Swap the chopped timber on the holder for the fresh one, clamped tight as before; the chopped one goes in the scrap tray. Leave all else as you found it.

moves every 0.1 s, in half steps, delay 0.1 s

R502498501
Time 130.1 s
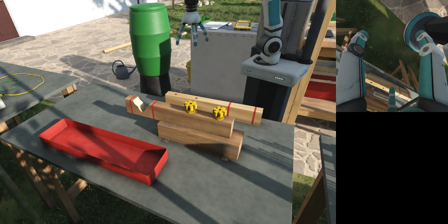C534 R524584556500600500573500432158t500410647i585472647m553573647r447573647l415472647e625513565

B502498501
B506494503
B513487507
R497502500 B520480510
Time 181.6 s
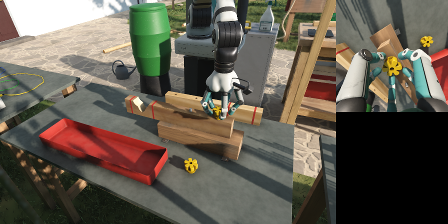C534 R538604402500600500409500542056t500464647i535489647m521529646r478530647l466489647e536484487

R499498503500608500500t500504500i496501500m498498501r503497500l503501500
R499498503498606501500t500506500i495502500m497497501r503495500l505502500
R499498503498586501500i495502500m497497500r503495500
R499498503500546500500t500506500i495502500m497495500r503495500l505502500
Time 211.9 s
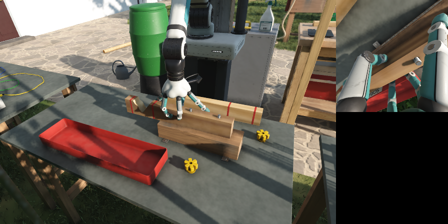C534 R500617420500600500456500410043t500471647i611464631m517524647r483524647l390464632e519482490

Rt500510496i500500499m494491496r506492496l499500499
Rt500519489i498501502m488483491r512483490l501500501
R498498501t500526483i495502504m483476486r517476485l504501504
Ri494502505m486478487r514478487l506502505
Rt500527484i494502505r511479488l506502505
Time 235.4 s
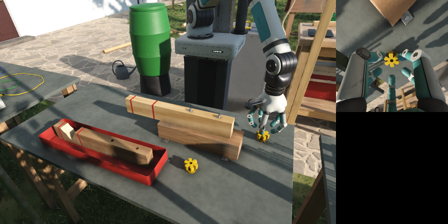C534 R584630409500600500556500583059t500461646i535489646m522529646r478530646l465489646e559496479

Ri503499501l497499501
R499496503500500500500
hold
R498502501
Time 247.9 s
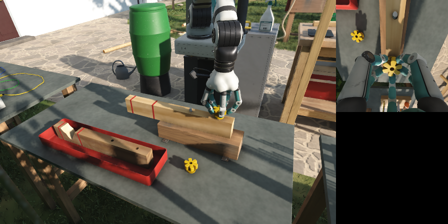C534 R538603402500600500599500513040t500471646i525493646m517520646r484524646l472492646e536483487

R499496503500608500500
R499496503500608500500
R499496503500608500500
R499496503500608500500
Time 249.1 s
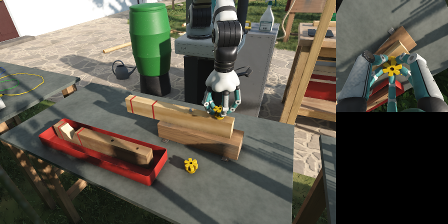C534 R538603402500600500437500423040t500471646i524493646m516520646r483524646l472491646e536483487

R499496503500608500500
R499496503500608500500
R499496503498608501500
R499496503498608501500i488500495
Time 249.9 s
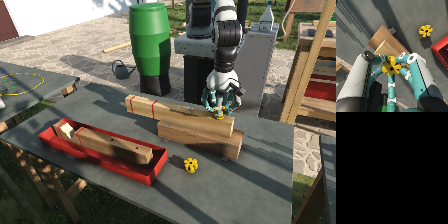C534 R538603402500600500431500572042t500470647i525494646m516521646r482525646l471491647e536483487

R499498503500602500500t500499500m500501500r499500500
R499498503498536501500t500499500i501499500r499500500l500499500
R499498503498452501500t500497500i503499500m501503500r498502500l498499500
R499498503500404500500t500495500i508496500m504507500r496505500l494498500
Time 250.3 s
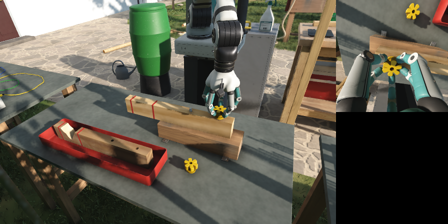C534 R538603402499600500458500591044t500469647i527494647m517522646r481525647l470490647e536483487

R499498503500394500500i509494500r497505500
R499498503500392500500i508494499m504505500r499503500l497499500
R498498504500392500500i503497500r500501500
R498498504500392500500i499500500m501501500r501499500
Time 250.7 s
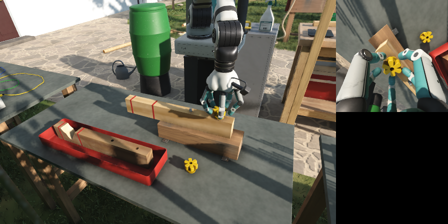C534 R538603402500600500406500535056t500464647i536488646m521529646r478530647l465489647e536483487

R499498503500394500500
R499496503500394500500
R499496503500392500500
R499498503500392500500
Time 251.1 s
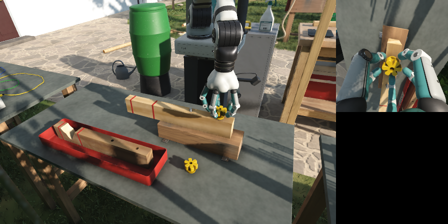C534 R538603402500600500409500458056t500464647i534489646m521529646r479529647l465489647e536483487

R499498503502392499500
R499498503502392499500
R498498501499392498500
R499498503499394498500
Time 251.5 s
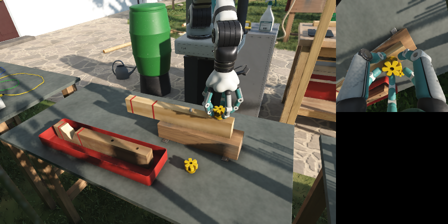C534 R538603402500600501467501406056t500464647i534489646m521529646r479529647l465489647e536483487

R498498504500394500500
R499498503498392501500
R499498503498392501500
R499498503500392500500
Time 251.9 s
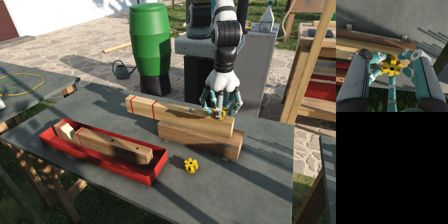C534 R538603402500600500544500410056t500464647i534489646m521529646r479529647l465489647e536483487

R499498503500392500500
R499498503500394500500
R499496503500394500500
R499496503500392500500
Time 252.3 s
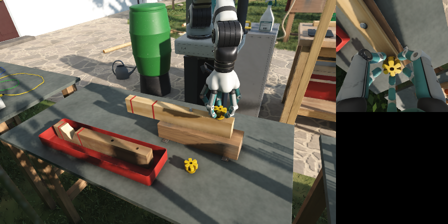C534 R538603402500600501595500468056t500464647i534489646m521529646r479529647l465489647e536483487

R499498503500392500500
R499498503500392500500
R499498503499392498500
R499498503499392498500
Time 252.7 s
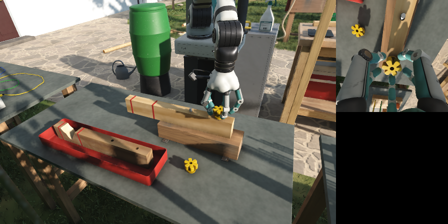C534 R538603402500600501589500546056t500464647i534489646m521529646r479529647l465489647e536484487

R498498504498394501500t500504500i497501500m498498500r502497500l504501500
R499498503498394501500t500506500i496502500m497496500r503496500l505501500
R499498503500412500500i496502500l505501500
R498498501500454500500t500506500i496502500m497496500r503496500l506502500
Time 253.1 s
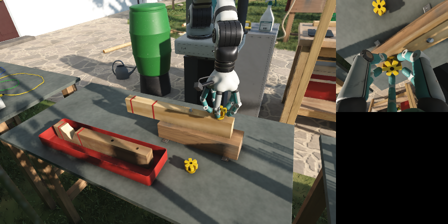C534 R538603402499600500525500597048t500469647i531490646m519527646r481526647l469490647e536483487

Rt500501500i495501500m497496500r503496500l505502500
Ri495501500m497496500r503496500l505502500
Ri500499500m501500500r503496500l506502500
R499498503500520500500t500502499i498500499m499498499r501499499l502501499
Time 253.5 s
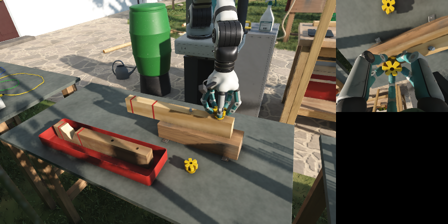C534 R538603402499600500520500598044t500469647i529491647m518525647r483523647l473491647e536483487

R499498503500560500500t500507498i492503497m496494497r504495497l507502497
R498498504500594500500t500511496i486506494m491489495r507491495l512503494
R498498504499606498500t500513495i482507492m489486493r509488493l516503492
R500498504500608500500
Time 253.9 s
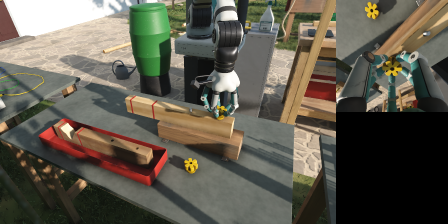C534 R538603402499600500564500577040t500471647i528491647m517524646r484521646l474493647e536484487

R499496503500608500500i484506493m491486493r509490494l515502493
R499496503500608500500r509491494
R499496503500608500500m492486493
R499496503500608500500
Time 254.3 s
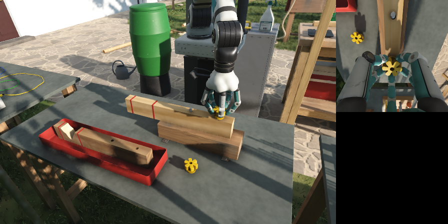C534 R537603402500600501600500509039t500471647i528491647m516524646r484520646l475493646e536484487

R499496503500608500500
R499496503499608498500r510492495l515501493
R499496503500608500500
R499496503500606500500
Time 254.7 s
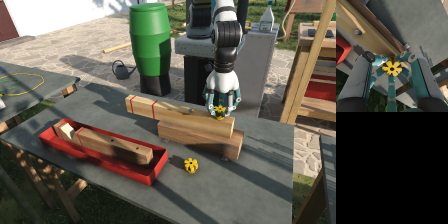C534 R537603402500600501576500435039t500472647i528491647m517524646r484520646l475493646e536484487

R501496502498606501500
R499496503498608501500
R499496503500608500500m492486493r510493495l515500493
R499496503500608500500
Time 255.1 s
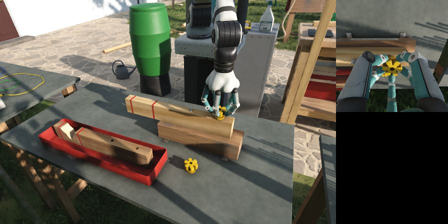C534 R538603402500600500507500400039t500472647i528491647m517524646r485520646l475493646e536483487

R499496503500608500500
R499496503500608500500
R499496503500608500500
R499496503500608500500
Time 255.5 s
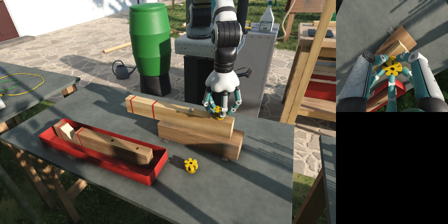C534 R538604402500600500434501425039t500471647i528491647m517524646r485520646l475493646e536483487

R499496503500608500500l515499493
R499496503500608500500
R499496503500606500500
R499496503500606500500
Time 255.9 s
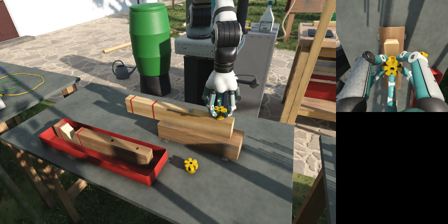C534 R538604402500600500400500495039t500471647i528491647m517524646r485520646l475492646e536483487

R499496503500608500500t500508497i489504495m495490496r506496497l510500496
R499496503500608500500t500502499i497501499m499498499r502499499l502500499
R499496503500608500500t500499500i501500500m500501500r500501500l499500500
R499498503500608500500r500501500
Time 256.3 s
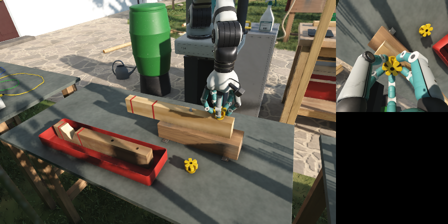C534 R538604402500600500433500574042t500470647i529490647m518525647r484521646l474493647e536483487

R498498504500594500500t500499500m500501500r499501500l500499500
R498498504500520500500i501500500l499499500
R498498504500440500500t500497500i503499500m502503500r498503500l497498500
R499498503500400500500t500494499i506498499m504505499r495507500l492497499
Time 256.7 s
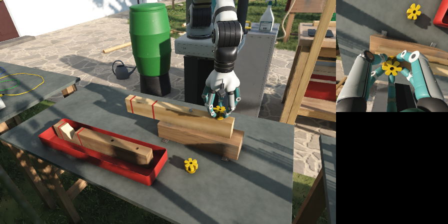C534 R538604402500600500447500585045t500469647i531490647m518526647r482522646l472492647e536483487

R498498501500392500500m504504500r496509500l493497500
R498498501500392500500t500497500i502499500m502502500r497508500
R499498503500392500500r499503500
R499498503500392500500
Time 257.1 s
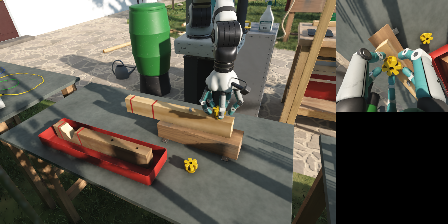C534 R538604402500600500405500531058t500463647i535488647m521530647r478530646l466489646e536483487

R499498503500392500500r501498500
R499498503500394500500
R499496503500394500500
R499496503500392500500
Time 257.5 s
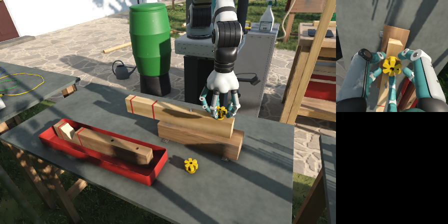C534 R538604402500600500411500454057t500464647i534488647m521530647r479529646l466489647e536483487

R499498503499392498500
R499498503499392498500
R498498504500392500500
R499498503500392500500
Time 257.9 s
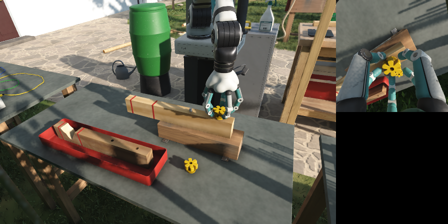C534 R538603402501600500471500404056t500464647i534488647m521530647r479529646l466489647e536483487

R499498503500394500500
R498498501500394500500
R499498503500392500500
R499498503500392500500
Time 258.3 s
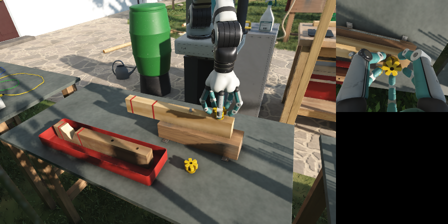C534 R538604402500600501548500412056t500464647i534488647m521530647r479529646l466489647e536484487

R499498503498392501500
R499498503498392501500
R499498503500394500500
R499496503500394500500
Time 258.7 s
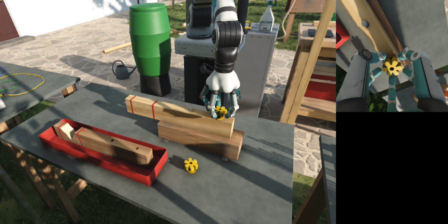C534 R538604402499600500596501473056t500464647i534488647m521530647r479529646l466489647e536484487

R499498503500392500500
R499498503500392500500
R498498504500392500500
R498496504499392498500t500502500i499501500m500499500l501500500
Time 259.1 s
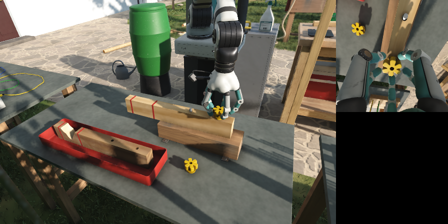C534 R538604402499600500587500549056t500464647i534488647m521530647r479529646l466489647e536484487

R499498503499394498500t500505500i495502500m498497500r502497500l504501500
R499498503500394500500t500506500m497496500l505501500
R499498503500420500500t500506500i495502500m497496500r503496500
R499496503500462500500t500506500i494502500m497496500r503496500l505502500
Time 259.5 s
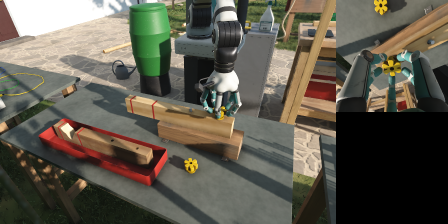C534 R538604402500600500528500596049t500469647i531490647m519527647r481527646l469490647e536483487

Rt500506500i495502500m497496500l505502500
R499498503t500501499i494502499m497496500r503496500l502501500
Rt500500499i494502500m500499500r499500500l500500499
R499498503500528500500t500506498i495502498m497496498r503496498l506502498
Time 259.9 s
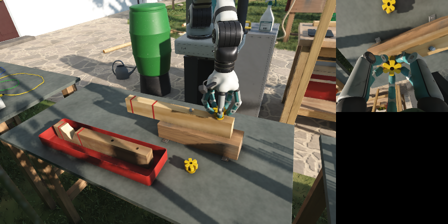C534 R538603402500600500519500598043t500471647i526492647m518524647r482525647l471491647e536483487

R499498503500570500500t500511496i490503495m494491495r506491495l512504495
R499500503500598500500t500514495i485506492m490487493r510486493l518506493
R499498503500608500500t500511495i487506493m490488493r509487493l516504493
R499498503500608500500t500511495i487507493m489488493r509486493l517504493
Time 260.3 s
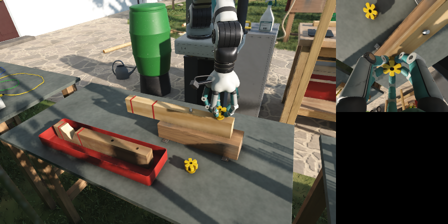C534 R538604402500600501574500568040t500474647i524491646m518523646r483524646l472492647e536484487

R499498503500608500500t500511495
R499498503500608500500r508485493
R499498503500608500500i487508493m488488493
R499498503500608500500
